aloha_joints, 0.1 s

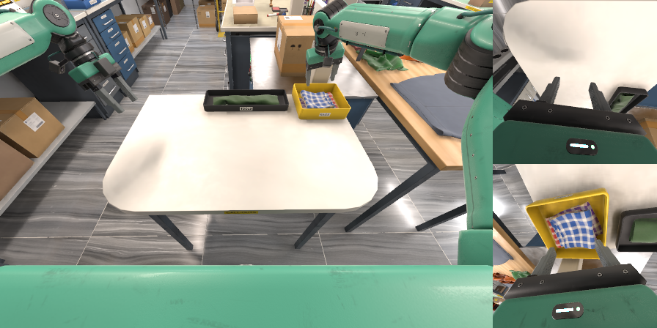R joints 108 24 -117 57 -84 78 30, 815 -284 139, 22 -23 -95, 1 97 -23, 79. L joints 105 58 -97 82 120 -93 108, 615 367 169, -13 -37 -92, 98 -16 -7, 59. Torso joints 526. Base. Head 0 52. Camera 131 1 489, 61 0 -79, 0 -100 0
[1.828, 1.009, -1.698, 1.439, 2.093, -1.628, 1.882, 0.54, 1.886, 0.411, -2.044, 0.989, -1.459, 1.365, 0.516, 0.72, 0.526, 0.000, 0.000, 0.000, -0.001, 0.908]

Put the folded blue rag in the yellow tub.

[1.828, 1.009, -1.698, 1.438, 2.093, -1.628, 1.881, 0.54, 1.894, 0.464, -2.011, 1.000, -1.427, 1.351, 0.474, 0.82, 0.526, 0.000, 0.000, 0.000, -0.001, 0.908]
